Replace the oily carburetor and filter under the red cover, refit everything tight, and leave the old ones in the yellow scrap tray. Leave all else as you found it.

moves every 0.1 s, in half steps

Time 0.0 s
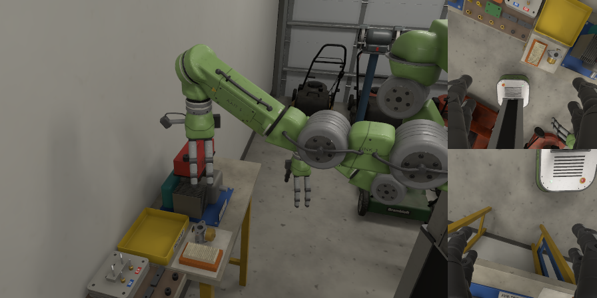C531 R568696502500600500509500400126t518426647i518574647m482574647r482426647e628657460 L487620431500600500491500600126t518574647i518426647m482426647r482574647e553585401

R502498499 L505498495t500499500i500501500m500501500r500499500
R490498505500506500500t500506500i500494500m500494500r500506500 L499506487t500494500i500506500m500506500r500494500
R472498519500514500500t500512500i500489500m500489500r500511500 L489518472t500488500i500512500m500512500r500488500
R447496533500526500500t500511500i500489500m500489500r500511500e450490538 L479530458t500489500i500512500m500512500r500488500
R425494543500536500500t500509499i500489499m500489499r500510499e432488549 L473536451t500491500i500511500m500511500r500489500
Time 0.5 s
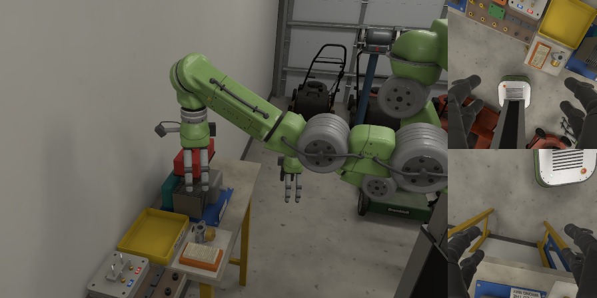C531 R561696507501600499496499400108t518438647i518562647m482562647r482438647e623656464 L484624425500600500491500600107t518562647i518439647m482439647r482561647e552586399

R414484525502544501500t500506500i500489500m500489500r500511500e429484546 L471540448t500494500i500511500m500511500r500489500
R413468490501550502500t500505500i500489500m500489500r500511500e439476532 L470540446t500495500i500511500m500511500r500489500
R426452452501554502500t500505500i500488500m500488500r500512500e457466513 L479536444t500495500i500511500m500511500r500489500
R444446426501556502500t500507500i500489500m500489500r500511500e473462499 L494536442t500493500i500511500m500511500r500489500
R463454427499546502500t500508500i500489500m500489500r500511500e483466493 L511530447499502502500t500492500i500511500m500511500r500489500
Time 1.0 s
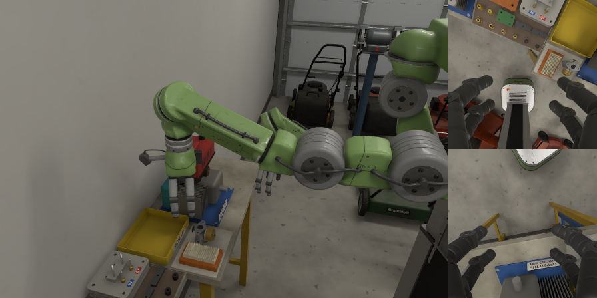C531 R541687499500600501452501412081t518448647i518545647m482545647r482455647e609649470 L477635412501600500491500600081t518552647i518455647m482455647r482545647e550590391

R478468446499532502500t500509500i500488500m500488500r500512500e488476497 L521518462t500491500i500512500m500512500r500488500
R485478465499522502500t500509500i500488500m500488500r500512500e488484497 L527512477500502500500t500491500i500512500m500512500r500488500
R487482471499518502500t500509500i500488500m500488500r500512500e488488499 L528510483500502500500t500491500i500512500m500512500r500488500
R487482471498518499500t500508500i500489500m500489500r500512500e488486499 L528510481500502500500t500492500i500511500m500511500r500489500e520516487
R485482471498518499500t500511500i500495500m500495500r500505500e488486499 L529508479500502500500t500489500i500506500m500506500r500494500e525504484
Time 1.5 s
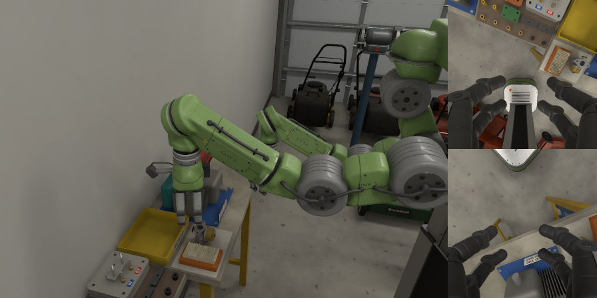C531 R537681490500600500436500423051t518462647i518528647m482528647r482472647e607644469 L482638406501600500493500600051t518538647i518472647m482472647r482528647e552604388

R480474461499524502500t500512500i500495500m500495500r500505500e484480498 L540510470500504500500t500488500i500505500m500505500r500495500e539508480
R472466444499532502500t500512500e479472494 L561516455i500501500m500501500r500499500e563520470
R468458430500540500500t500508498i500484496m500484496r500516496e473466492 L585518443503504505500t500491497i500516495m500516495r500484495e588532461
R464454421500546500500t500503500i500499500m500499500r500501500e463466490 L611518432504506509500t500496500i500501500m500501500r500499500
R460450416500552500500t500501500e456464485 L640532409504508509500t500491498i500511497m500511497r500489497
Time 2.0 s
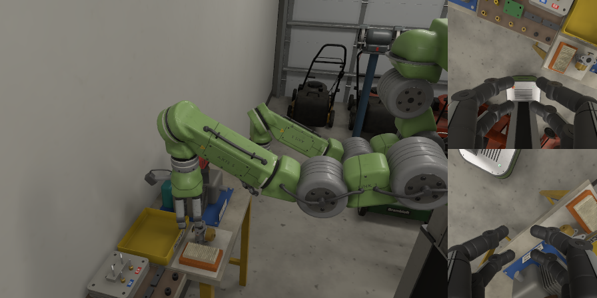C531 R528672474500600501414501449029t518475646i518520646m482520646r482480646e601637467 L483641404504600499494501600028t518525646i518481645m482481645r482519645e551603387

R456446413499554502500e453458482 L670546386504510509500t500500501i500493502m500493502r500507502
R454444412499556502500e450452479 L697556365504512509500
R456446413498556501500e449450475 L716564350504514509500
R455446410498556501500e446448472 L727570338
R456448408499554502500e445450468 L732570338504516509500
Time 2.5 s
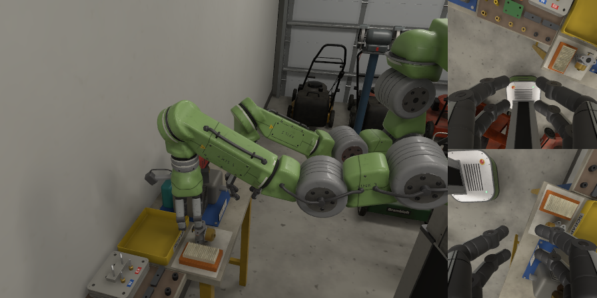C531 R516658451500600501400500496033t518475646i518524647m482524647r482475647e589624461 L482641404504600499494501600033t518524646i518475647m482475647r482525647e551603387

R456450408499554502500e442454465 L732570336
R457460411499550502500e440464462
R458470415498546501500e441474460
R465480432498536501500e451486467
R476488452499526502500e463492475
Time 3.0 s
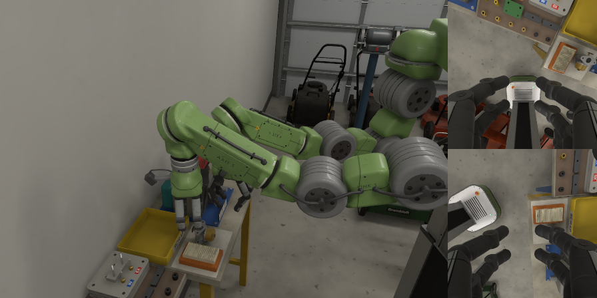C531 R505650431501600501406501535033t518475646i518525647m482524647r482475647e576615451 L482641404504600499494501600034t518525646i518475647m482475647r482525647e551603387

R488494476499514502500e481500486 L734570338
hold
hold
R504498501
hold
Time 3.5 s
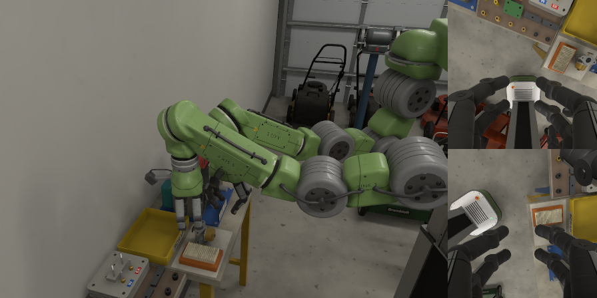C531 R504650429500600500408500539033t518475646i518525647m482524647r482475647e574615450 L482641404504600499494501600034t518525646i518475647m482475647r482525647e551603387

hold
hold
L507498498500500500500
hold
hold
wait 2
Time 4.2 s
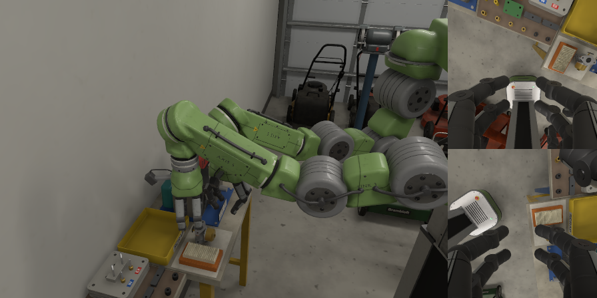C531 R504650429500600500408500539033t518475646i518525647m482524647r482475647e573615450 L482641404504600499494501600034t518525646i518475647m482475647r482525647e551603387

L501500484501502502500
L497508466501504502500
L496518449501506504500
L496522441501508504500
L498520448501508504500
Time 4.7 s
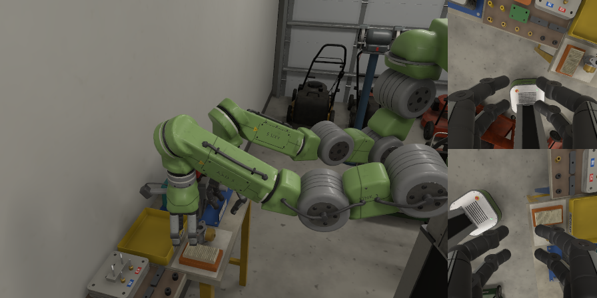C531 R504650429500600500408500539033t518475646i518525647m482524647r482475647e573615450 L480645394501600500499500600034t518525646i518475647m482475647r482525647e551608382

L498512462501506502500
L504506480
hold
L506498500499500502500
L506498502
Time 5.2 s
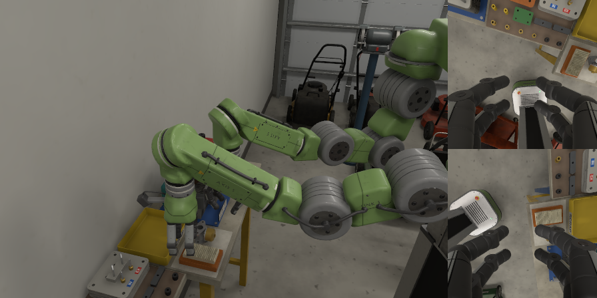C531 R504650429500600500408500539033t518475646i518525647m482524647r482475647e574615450 L479646390500600500501500600034t518525646i518475647m482475647r482525647e552610379

hold
R502494499
hold
L507500498
R504498499 L505502497
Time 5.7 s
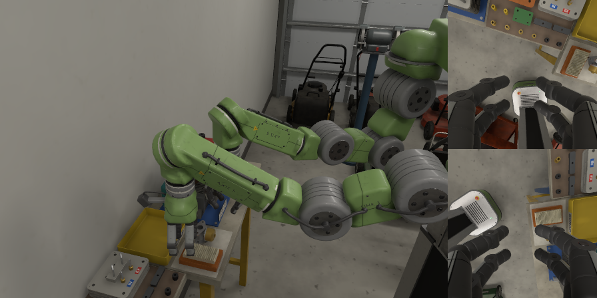C531 R504649428500600500408500539033t518475646i518525647m482524647r482475647e573614450 L479647390500600500501500600034t518525646i518475647m482475647r482525647e552611379

L504504499
L506504500
L507506498
L507508498
L509510496
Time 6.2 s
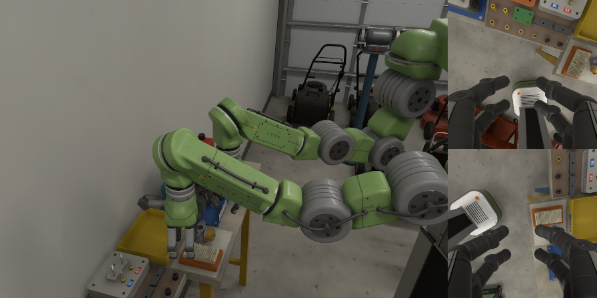C531 R504649428500600500408500539033t518475646i518525647m482524647r482475647e573614450 L479649390500600500501500600034t518525646i518475647m482475647r482525647e552612379

L514512496
L518512495
L520510495e511510497
L524508496e516504496
L531508494e523500494
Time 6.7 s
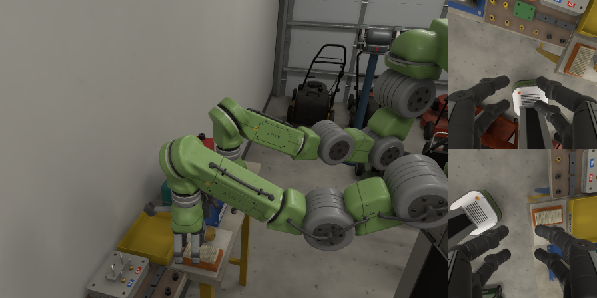C531 R504649428500600500408500539033t518475646i518525647m482524647r482475647e573614450 L483652389500600500501500600034t518525646i518475647m482475647r482525647e554617378

L535506493500500500500e531494492
L544502492e542484491
L557498489e557480489
L570492487e570474487
L584480484e579478485
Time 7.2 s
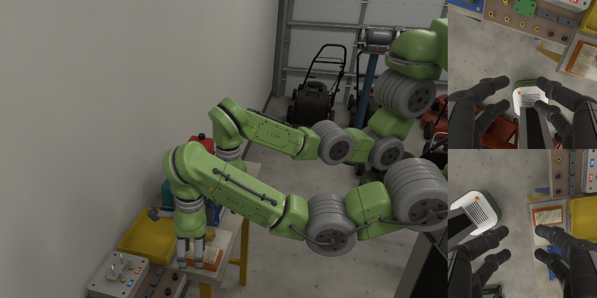C531 R504649428500600500408500539033t518475646i518525647m482524647r482475647e573614450 L484655389500600500501500600034t518525646i518475647m482475647r482525647e556621378

L604480480e597482482
L621476476
L639474473
L654470471
L670466467
L683462465
L693458464
L702456462
L709454462
L713454461
L713452461
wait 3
L709456462
L698460463
L683466465498500499500
L663474468
L639480471
L615488477497502497500e605482482
L587494481e579486487
L562498487e568442488
L538502492e554404493
L510494501499500502500e535390495
L485480508e517378499
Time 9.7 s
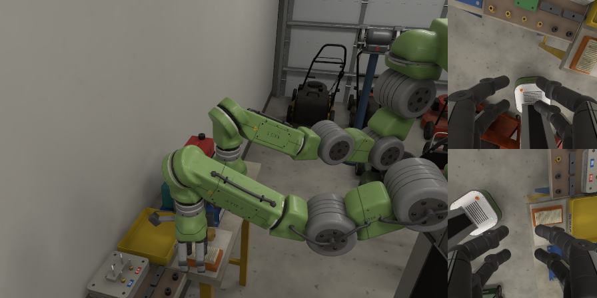C531 R504649428500600500408500539033t518475646i518525647m482524647r482475647e573614450 L485657389504600498502502600034t518525646i518475647m482475647r482525647e555619379

L476488512504500509500e511382499
L478498510e513402498
L486496506503498511500e515420498
L493498504e518430497
Le520444495
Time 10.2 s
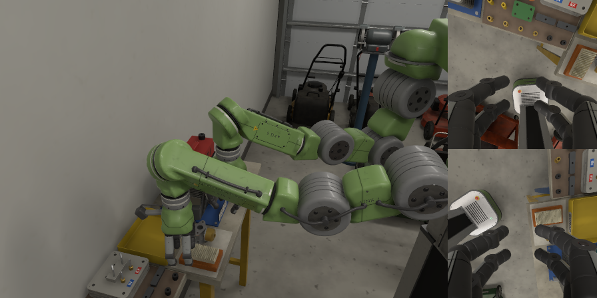C531 R504649428500600500408500539033t518475646i518525647m482524647r482475647e573614450 L478655391504600499501501600034t518525646i518475647m482475647r482525647e551608380

L508500500e524454495
Le523452494
Le522450496
Le522450496
Le522450496
Le522450496
L506498500500500500500
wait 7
L504496499
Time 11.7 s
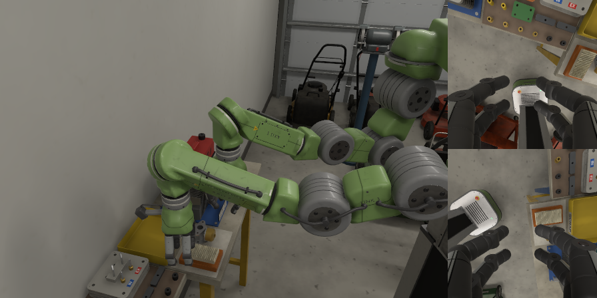C531 R504649428500600500408500539033t518475646i518525647m482524647r482475647e573614450 L478655391503600499501501600034t518525646i518475647m482475647r482525647e551609380

L502496499501500502500
L500494500501500504500
L500494500501500504500
L500492500501500504500
hold
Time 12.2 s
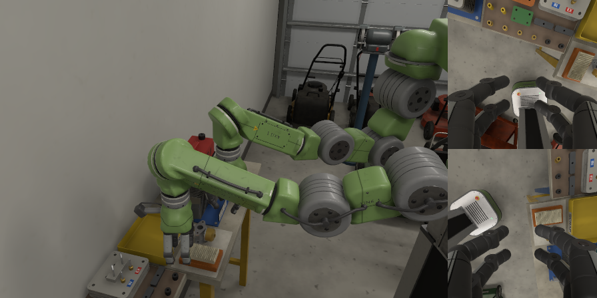C531 R504649428500600500408500539033t518475646i518525647m482524647r482475647e573614450 L477654391501600500501500600034t518525646i518475647m482475647r482525647e551609379

L504496499
hold
Le498508499
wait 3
L504494499
L501496498499502502500
L493502496
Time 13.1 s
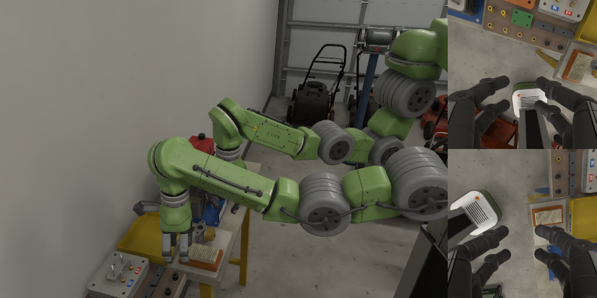C531 R504649428500600500408500539033t518475646i518525647m482524647r482475647e573614450 L476654391500600500502500600034t518525646i518475647m482475647r482525647e551609380

L483512495497502503500
L473516499498502506500
L470520504500502508500
L469518508503500511500
L472516511504498514500
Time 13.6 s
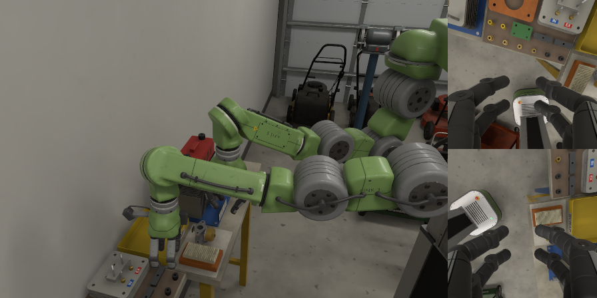C531 R504649428500600500408500539033t518475646i518525647m482524647r482475647e573614450 L468658392495600499502501600034t518525646i518475647m482475647r482525647e548599380

L481512509505498512500
L491506508504498507500
hold
hold
L507498498
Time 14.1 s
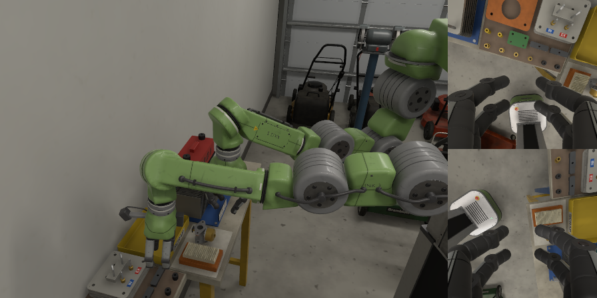C531 R504649428500600500408500539033t518475646i518525647m482524647r482475647e573614450 L464660393490600502501499600034t518525646i518475647m482475647r482525647e548595380

hold
hold
L506498500501500502500
L502496501501500504500
L496496501502500509500
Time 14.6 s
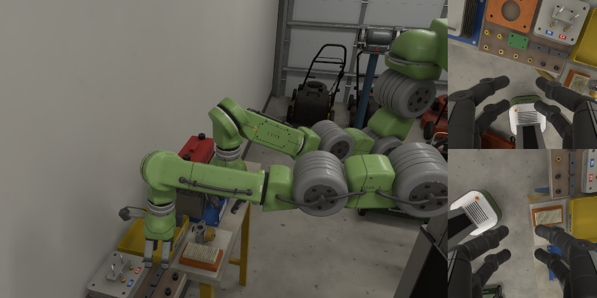C531 R504649428500600500408500539033t518475646i518525647m482524647r482475647e573614450 L463660394488599502501498600034t518525646i518475647m482475647r482525647e548596380

L487492501502500513500
L483492501502500515500
L479484502503500520500e509524498
L480480505504500524500e515536498
L482476503505500526500e522544496
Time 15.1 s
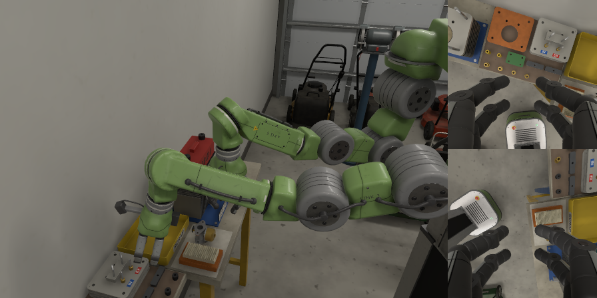C531 R504649428500600500408500539033t518475646i518525647m482524647r482475647e573614450 L456657395472596504501496600034t518525646i518475647m482475647r482525647e550605380

L487470502504500528500e526546495
L494464500506500531500e533544493
L502456501505500533500e542536491
L509452498505500533500e551524490
L518446497505500533500e560512488
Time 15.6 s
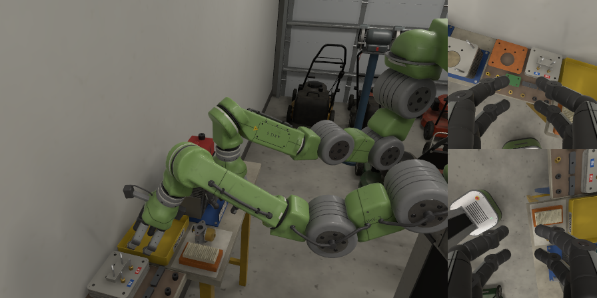C531 R504649428500600500408500539033t518475646i518525647m482524647r482475647e573614450 L454647395449585508503492600034t518525646i518475647m482475647r482525647e556622379

L524444495505500533500e566498488
L531442494506500531500e571484485
L533446495505500526500e575468486
L531450494504500522500e577454485
L528458496503500520500e579442485
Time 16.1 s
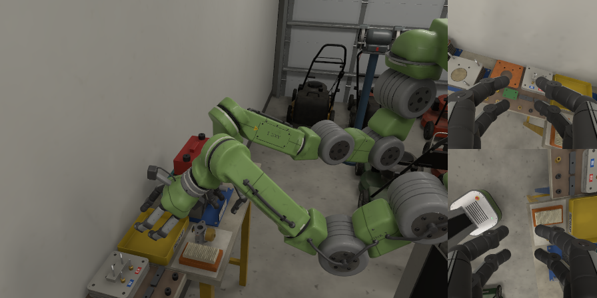C531 R504649428500600500408500539033t518475646i518525647m482524647r482475647e573614450 L461632394431572511505490599034t518525646i518475647m482475647r482525647e564634377

L524466496504500516500e579432485
L517478499503500511500e575424486
L511488499e570418487
Le568414488
Le568414488
Le568414488
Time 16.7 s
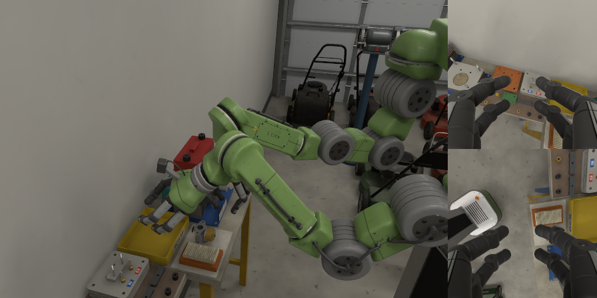C531 R504649428500600500408500539033t518475646i518525647m482524647r482475647e573614450 L463628394427568512506489599034t518525646i518475647m482475647r482525647e566637377

Le568414488
L504494499
hold
hold
L496494501
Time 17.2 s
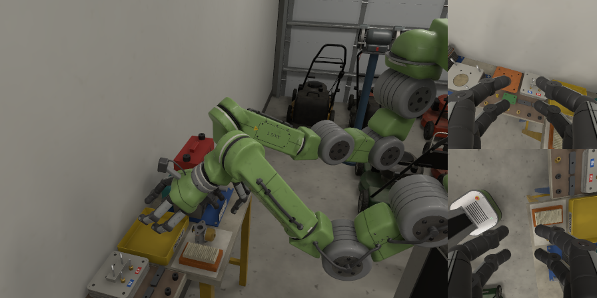C531 R504649428500600500408500539033t518475646i518525647m482524647r482475647e573614450 L463627394427567512506488599034t518525646i518475647m482475647r482525647e566637377

L485488502499500496500
L474478505498500493500
L467470507498500491500
L462460508497500489500
L463452506498500487500
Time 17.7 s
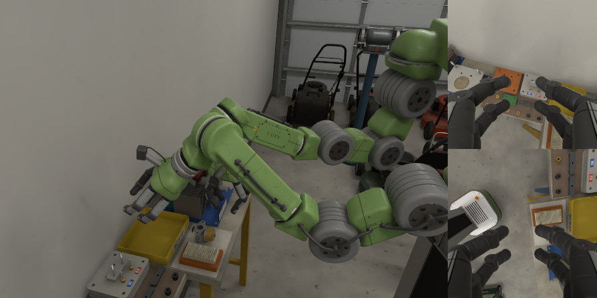C531 R504649428500600500408500539033t518475646i518525647m482524647r482475647e573614450 L454621395432573511505490599034t518525646i518475647m482475647r482525647e558625378

L467444505498500487500
L476442505498500487500
L482442503498500487500
L489446501499500489500
L496454499498500491500
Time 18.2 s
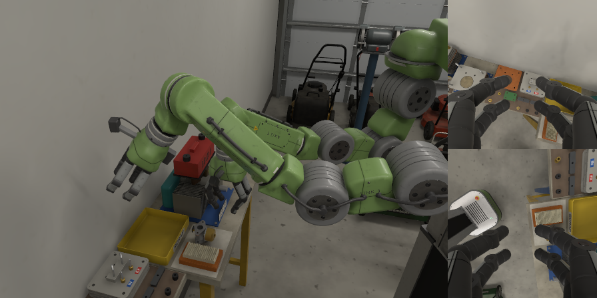C531 R504649428500600500408500539033t518475646i518525647m482524647r482475647e573614450 L448608396441580509504491600034t518525646i518475647m482475647r482525647e549602380

L500466500500500494500
L504478501
hold
hold
hold
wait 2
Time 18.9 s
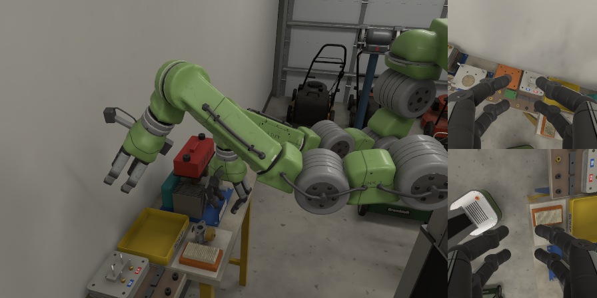C531 R504649428500600500408500539033t518475646i518525647m482524647r482475647e573614450 L448604396443582509503491600034t518525646i518475647m482475647r482525647e548595380

L507494498
L509492498
hold
hold
hold
L504494499
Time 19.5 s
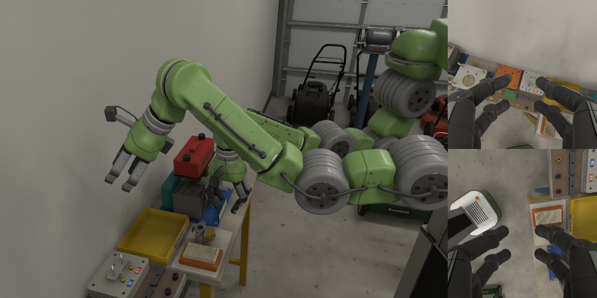C531 R504649428500600500408500539033t518475646i518525647m482524647r482475647e573614450 L449603396443582509503491600034t518525646i518475647m482475647r482525647e548595380

hold
L504500499
L502510499
L503516497
L503522497499500502500
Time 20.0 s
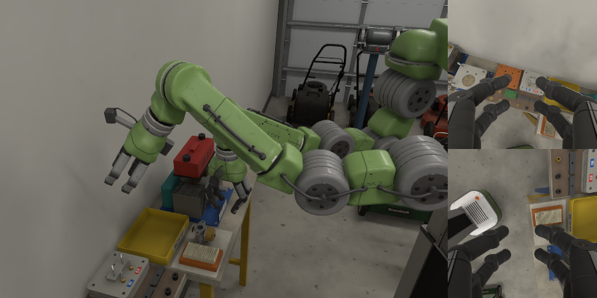C531 R504649428500600500408500539033t518475646i518525647m482524647r482475647e573614450 L449605396443582509503491600034t518525646i518475647m482475647r482525647e548596380

L503528497
L505534497499502504500
L505538497
L507544496499500504500
L510546495499500504500
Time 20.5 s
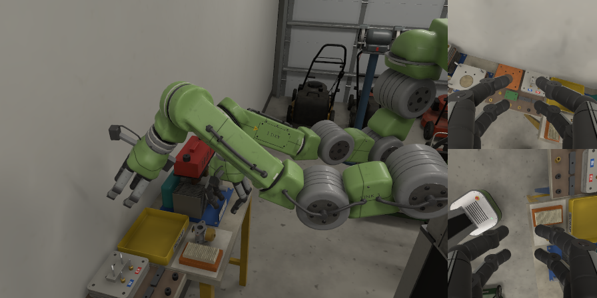C531 R504649428500600500408500539033t518475646i518525647m482524647r482475647e573614450 L449614395441580509504492600034t518525646i518475647m482475647r482525647e550606379

L514552494499500504500
L516554494500500506500
L519556493
L523558492501500504500
L530558490498500506500
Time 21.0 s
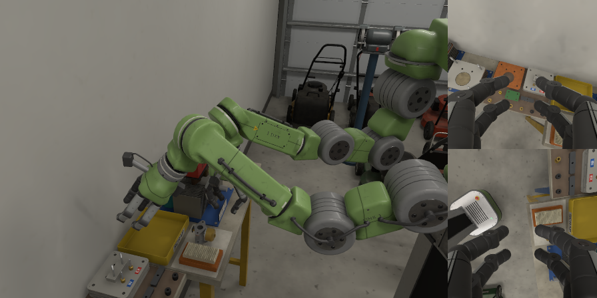C531 R504649428500600500408500539033t518475646i518525647m482524647r482475647e573614450 L452628394438578509505492600034t518525646i518475647m482475647r482525647e556621378

L536560490498500506500
L540558491500500506500e546562490
L545556490500500506500e553556488
L551554488500500506500e562554489
L556548487500500506500e568546486
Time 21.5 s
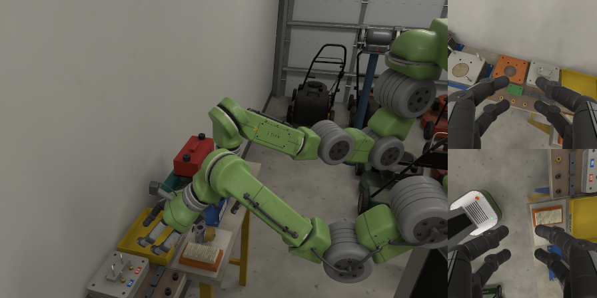C531 R504649428500600500408500539033t518475646i518525647m482524647r482475647e573614450 L462643391433574509505493600034t518525646i518475647m482475647r482525647e568640376

L560544486500500506500e575538486
L564540487500502508500e581530486
L568532486500502508500e587518486
L570526487500500506500e594506485
L570520487500500506500e598492484
